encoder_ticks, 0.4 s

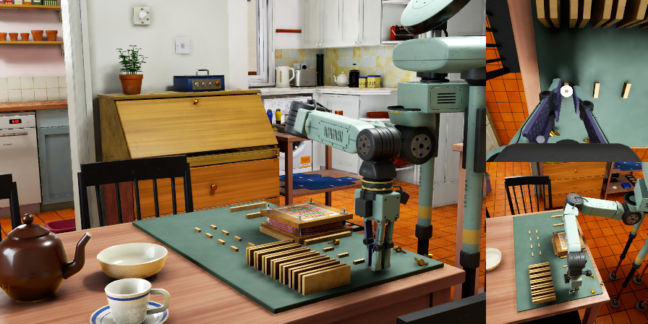R joints -11 104 -93 95 -76 86 -97, 500 458 786, 0 0 -100, 39 -92 0, 19. Torso joints 544. Base. Camera 946 1600 1199, -14 -98 -16, -99 15 -2
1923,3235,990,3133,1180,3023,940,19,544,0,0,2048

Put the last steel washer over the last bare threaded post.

1943,3258,1018,3135,1206,3047,928,14,544,0,0,2048
